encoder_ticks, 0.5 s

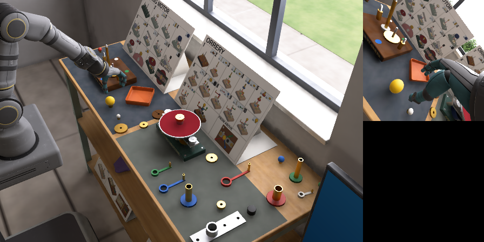R joints -6 14 10 128 -69 4 70, 464 121 105, 0 1 -100, 98 21 0, 61, tips 13 3 105, 20 76 105, 6 76 106. Torso joints 526. Base. Camera 41 -1087 1043, 38 64 -66, 86 -52 0
1981,2203,2164,3503,1266,2094,2846,61,13,3,105,20,76,105,6,76,106,526,0,0,2048

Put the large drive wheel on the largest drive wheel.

2295,2229,2396,3581,575,2144,3473,61,13,3,104,20,76,105,6,76,106,526,0,0,2048
